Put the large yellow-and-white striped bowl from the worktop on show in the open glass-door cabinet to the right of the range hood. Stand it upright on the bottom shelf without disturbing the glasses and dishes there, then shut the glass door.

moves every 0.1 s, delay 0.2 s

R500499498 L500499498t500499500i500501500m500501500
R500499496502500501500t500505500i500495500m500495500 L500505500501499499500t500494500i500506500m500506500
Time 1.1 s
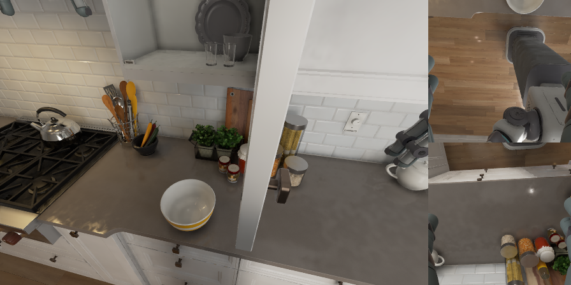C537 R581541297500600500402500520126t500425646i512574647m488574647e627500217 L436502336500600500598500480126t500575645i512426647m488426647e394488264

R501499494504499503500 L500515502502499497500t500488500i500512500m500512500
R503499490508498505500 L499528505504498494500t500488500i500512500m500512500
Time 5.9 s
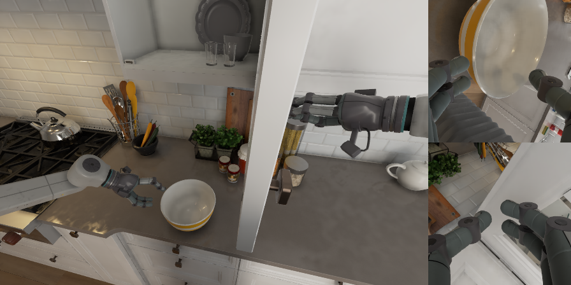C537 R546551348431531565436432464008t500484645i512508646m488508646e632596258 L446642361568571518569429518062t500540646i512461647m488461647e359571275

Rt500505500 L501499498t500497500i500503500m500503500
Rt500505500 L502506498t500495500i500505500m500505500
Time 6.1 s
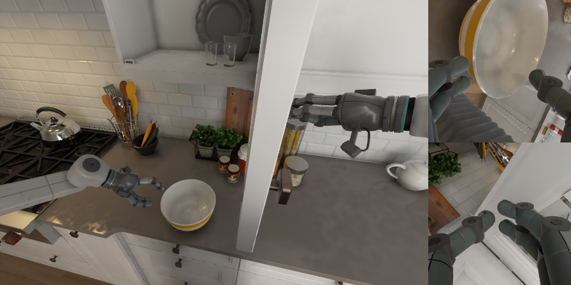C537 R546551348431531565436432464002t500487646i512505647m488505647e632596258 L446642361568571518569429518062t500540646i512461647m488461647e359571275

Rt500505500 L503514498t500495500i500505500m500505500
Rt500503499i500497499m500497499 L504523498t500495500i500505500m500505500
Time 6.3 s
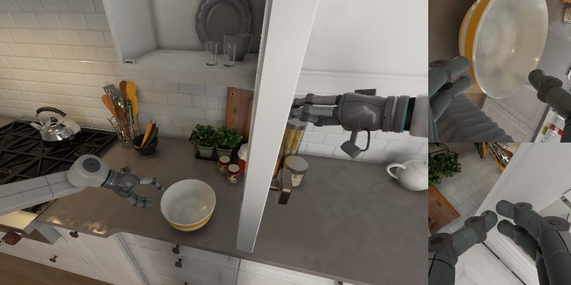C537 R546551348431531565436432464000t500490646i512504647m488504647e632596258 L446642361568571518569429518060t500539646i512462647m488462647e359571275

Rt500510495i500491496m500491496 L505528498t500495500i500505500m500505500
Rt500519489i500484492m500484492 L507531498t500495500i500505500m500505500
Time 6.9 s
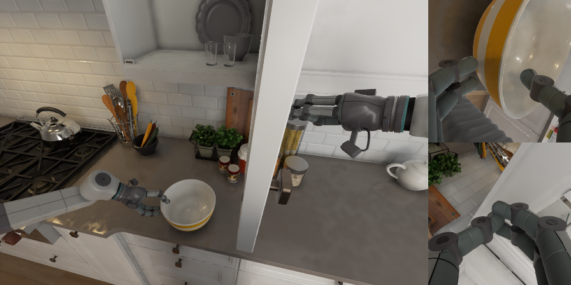C537 R546551348431531565436432464000t500497643i512500645m488500645e632596258 L449659361569571517568429518042t500530646i512471647m488471647e362580277

Rt500498500i500502500m500502500 L504513500t500495500i500505500m500505500
Ri500501500m500501500 L503506499t500495500i500505500m500505500
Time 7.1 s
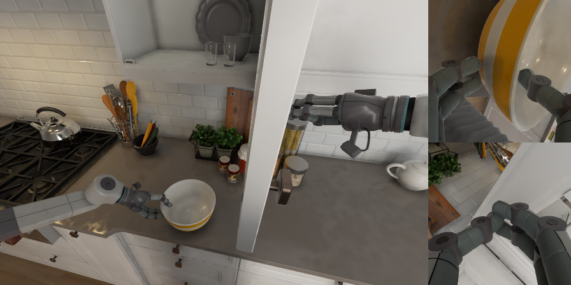C537 R546551348431531565436432464000t500495644i512501645m488501645e632596258 L451664361568571518568429518036t500527646i512474647m488474647e364585278

L501501499t500495500i500505500m500505500
Lt500495500i500505500m500505500
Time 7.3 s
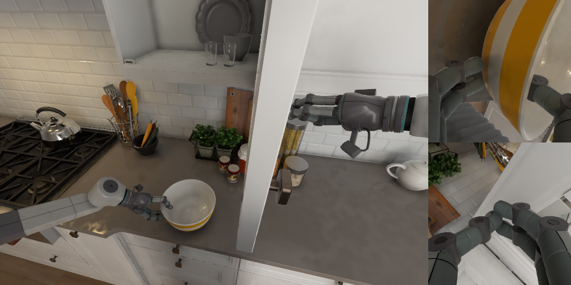C537 R546551348431531565436432464000t500494644i512502645m488502645e632596258 L451667361568571518569429518030t500524646i512477647m488477647e365587278

Lt500495500i500505500m500505500
Lt500495500i500505500m500505500
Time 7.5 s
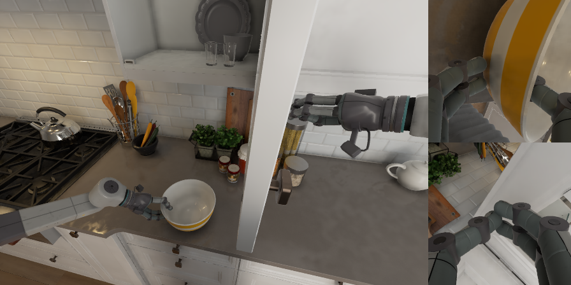C537 R546551348431531565436432464000t500494644i512503645m488503645e632596258 L452667361568571518569429518024t500521646i512479647m488479647e365588279

Lt500495500i500505500m500505500
Lt500495500i500506500m500505500
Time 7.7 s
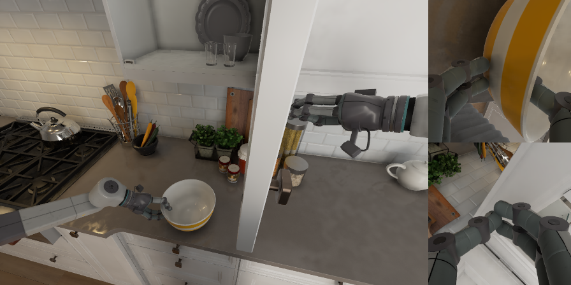C537 R546551348431531565436432464000t500494644i512503645m488503645e632596258 L452667361568571518569429518019t500518646i512482647m488482647e365587279

Lt500495500i500500499m500505500
Lt500495500i500500499m500506500
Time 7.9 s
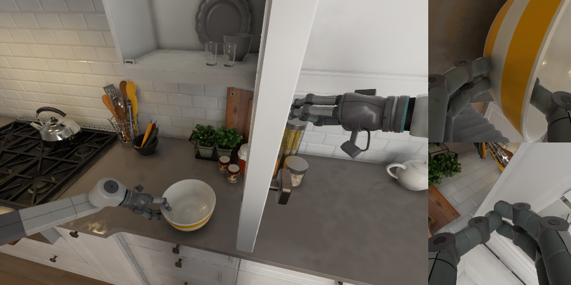C537 R546551348431531565436432464000t500494644i512503645m488503645e632596258 L452667361568571518569429518013t500515646i512484647m488485647e365587279

Rt500501500i500499500m500499500 Lt500495500m500501499
Lt500495500m500500499
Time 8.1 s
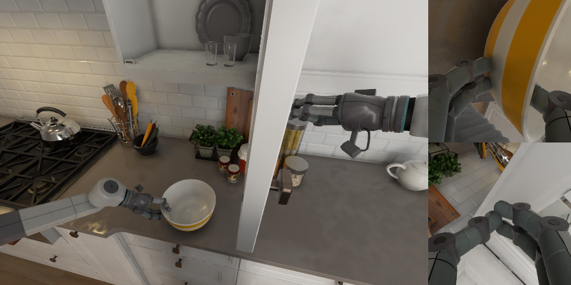C537 R546551348431531565436432464000t500494644i512503645m488503645e632596258 L452667361568571518569429518009t500512646i512484647m488487647e365587279

Lt500496498i500503499m500506498
Rt500501500 Lt500487493i500512496m500516494
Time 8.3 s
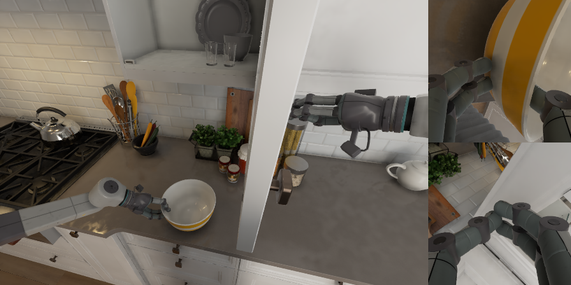C537 R546551348431531565436432464000t500494644i512502646m488502646e632596258 L452667361568571518569429518007t500509646i512484646m488487647e365587279

L500499499t500483490i500516494m500520492
hold
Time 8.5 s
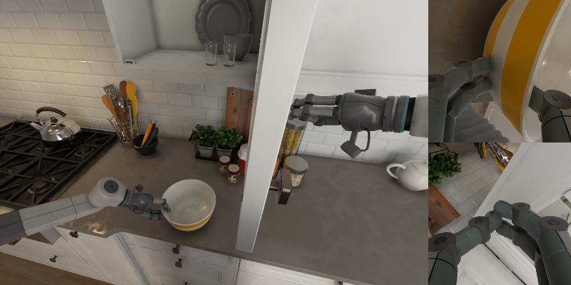C537 R546551348431531565436432464000t500494644i512502646m488502646e632596258 L452667361568571518569430518005t500508645i512484646m488487647e365587279

hold
hold
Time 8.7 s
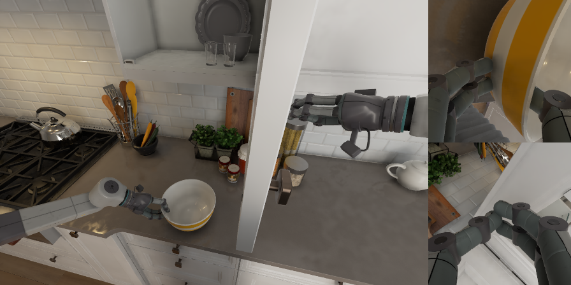C537 R546551348431531565436432464000t500494644i512502646m488502646e632596258 L452667361568571517569430518003t500507644i512486646m488488647e365587279

hold
hold
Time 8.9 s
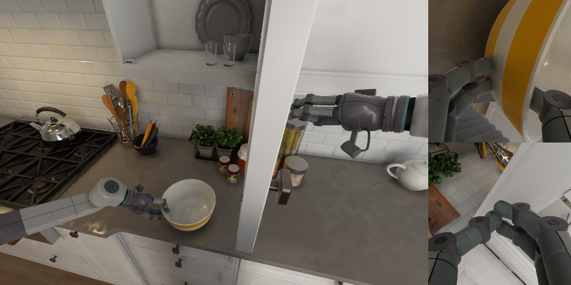C537 R546551348431531565436432464000t500494644i512502646m488502646e632596258 L452667361568572517569430518002t500506644i512486646m488488647e365587279

L500496499
hold
Lt500484491i500515494m500519492
L500497499501500498500t500481490i500517493m500521491
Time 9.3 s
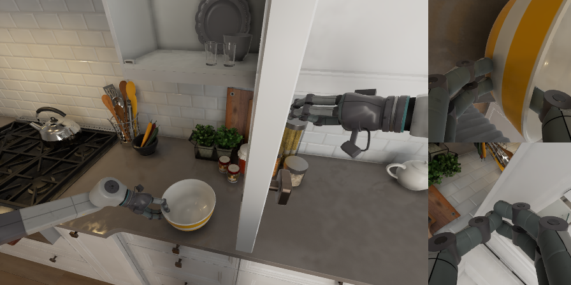C537 R546551348431531565436432464000t500494644i512502646m488502646e632596258 L452667361567572517569430518002t500506644i512486646m488488647e365587279

Lt500479487i500519491m500523489
L500492498t500478487i500520491
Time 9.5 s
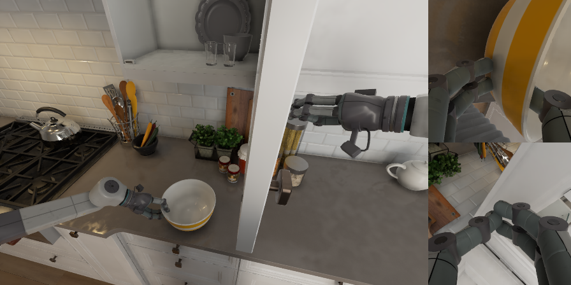C537 R546551348431531565436432464000t500494644i512502646m488502646e632596258 L451667361567572517570430518002t500506644i512486646m488488647e365587279

L501483499t500481489i500518492m500522490
L501470500t500478487i500520491m500524489
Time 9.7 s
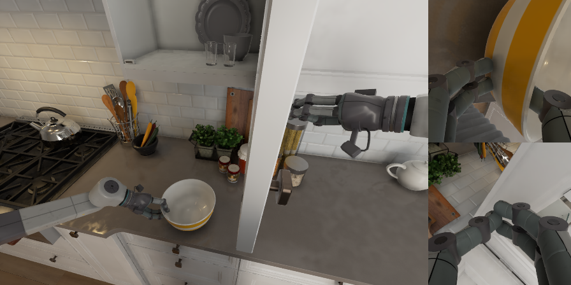C537 R546551348431531565436432464000t500494644i512502646m488502646e632596258 L451667361568572517569430518002t500506644i512486646m488488647e365587279

R501498498 L502457502501501497500m500524488
L501447503500501497500
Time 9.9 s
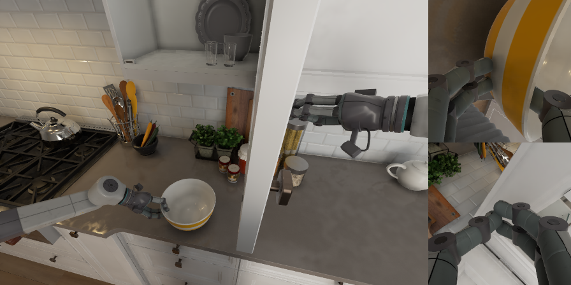C537 R546551348431531565436432464000t500494644i512502646m488502646e632596258 L451664361567572517570431518003t500506644i512486646m488488647e364586278

L502441504
L503441504
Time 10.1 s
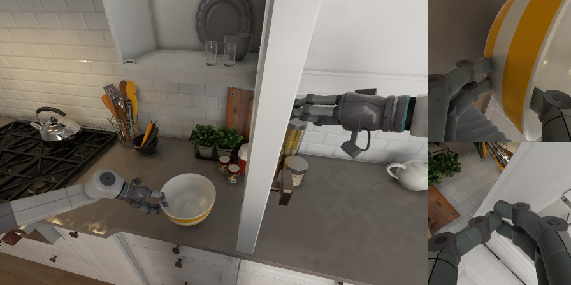C537 R546551348431531565436432464000t500494644i512502646m488502646e632596258 L451656362567572517570431518002t500506644i512486646m488488647e363582278

L504441504500499498500
L504441503500498498500
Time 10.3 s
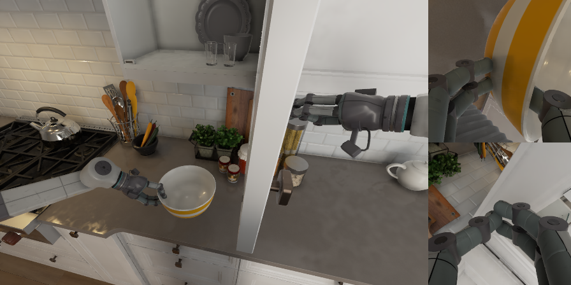C537 R546551348431531565436432464000t500494644i512502646m488502646e632596258 L451647362567572516570431518002t500506644i512486646m488488647e362577278

L505441502501497498500
L505441502501496497500
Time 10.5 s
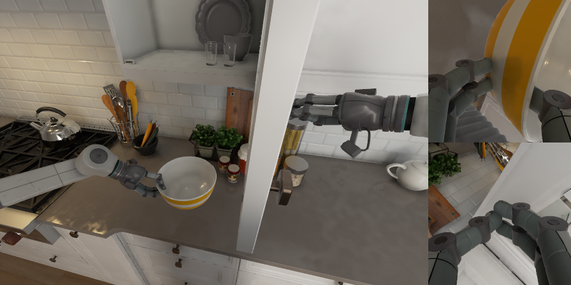C537 R546551348431531565436432464000t500494644i512502646m488502646e632596258 L452633364567573517570431519002t500506644i512486646m488488647e361574278

L505442502501496497500
L505441502501495498500
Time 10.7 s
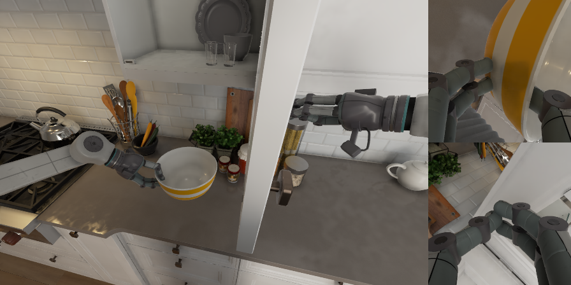C537 R546551348431531565436432464000t500494644i512502646m488502646e632596258 L453622364566573518570432521002t500506644i512486646m488488647e360570277

L505442501501495498500
L504442500500495498500
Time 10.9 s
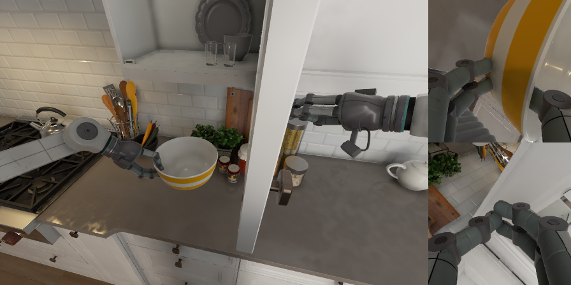C537 R546551348431531565436432464000t500494644i512502646m488502646e632596258 L454610365565573520569431523002t500506644i512486646m488488647e360568277

L503442500500494498500
L503442500501493498500
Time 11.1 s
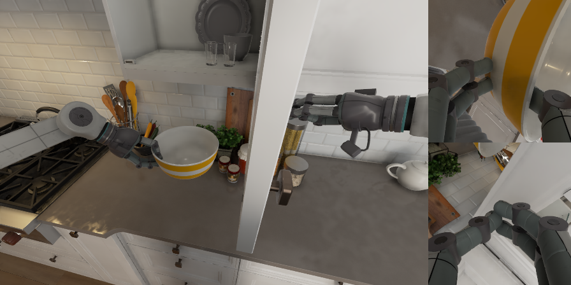C537 R546551348431531565436432464000t500494644i512502646m488502646e632596258 L454599366564573523569432526002t500506644i512486646m488488647e360566278

L502441500502493497500
L501441500502492497500e504496510
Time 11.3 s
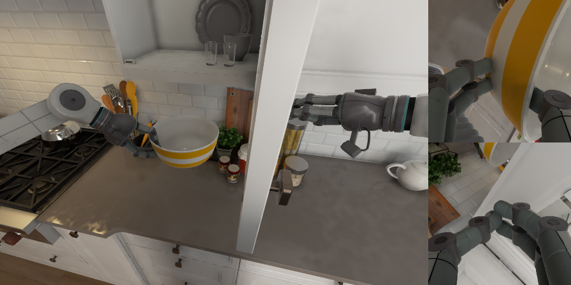C537 R546551348431531565436432464000t500494644i512502646m488502646e632596258 L455588366562574525568433529002t500506644i512486646m488488647e360566279

L501440500502492497500e507496515
L500441500502491497500
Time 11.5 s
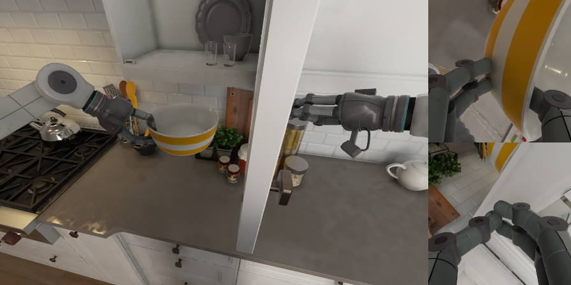C537 R546551348431531565436432464000t500494644i512502646m488502646e632596258 L455577366561574529566432532002t500506644i512486646m488488647e361566282

L501442501502491497500
L501443503502490497500
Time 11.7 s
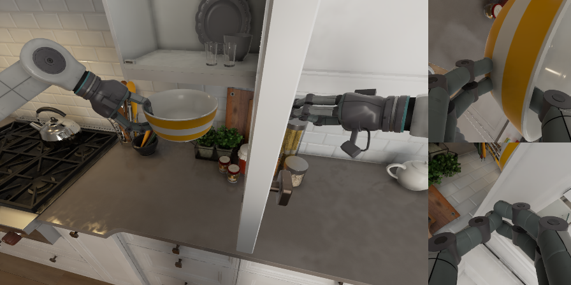C537 R546551348431531565436432464000t500494644i512502646m488502646e632596258 L455565367560573533564432536002t500506644i512486646m488488647e363565285

L501442505503489496500
L501446506504489496500
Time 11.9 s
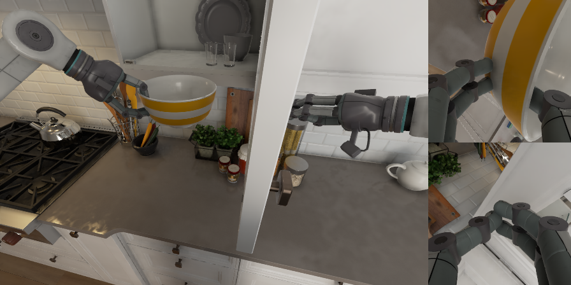C537 R546551348431531565436432464000t500494644i512502646m488502646e632596258 L454554368557573537561432540002t500506644i512486646m488488647e365564290

L501451508504490496500
L501460508504491497500t500479488i500521490m500525488
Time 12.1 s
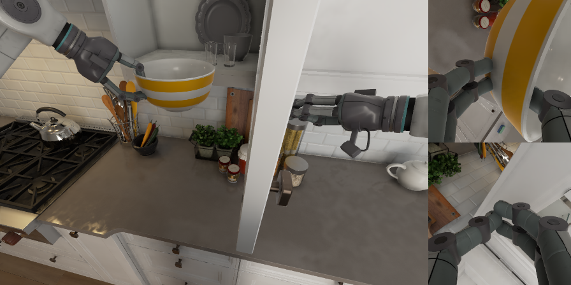C537 R546551348431531565436432464000t500494644i512502646m488502646e632596258 L454543369555572542557431544002t500506644i512486646m488488647e369563296

L501471507503493497500
L501481504503496498500
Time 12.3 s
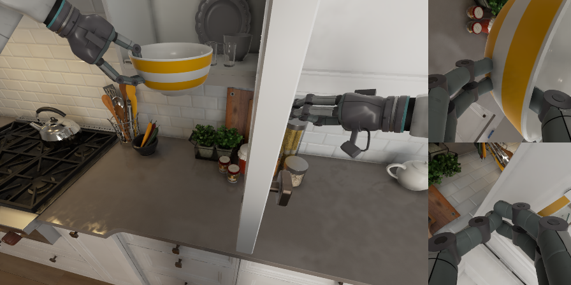C537 R546551348431531565436432464000t500494644i512502646m488502646e632596258 L454534372553571547553430547002t500506644i512486646m488488647e373560301

L501490501502498498500
hold
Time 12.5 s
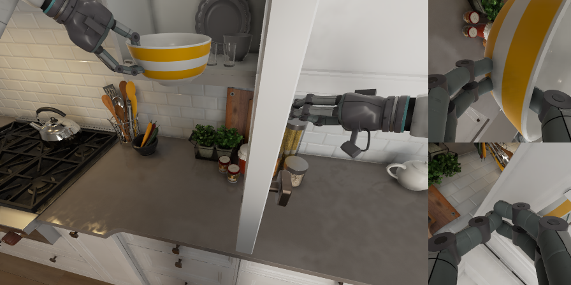C537 R546551348431531565436432464000t500494644i512502646m488502646e632596258 L454530373551570549551429549002t500506644i512486646m488488647e375558304

hold
L500496497503500497500
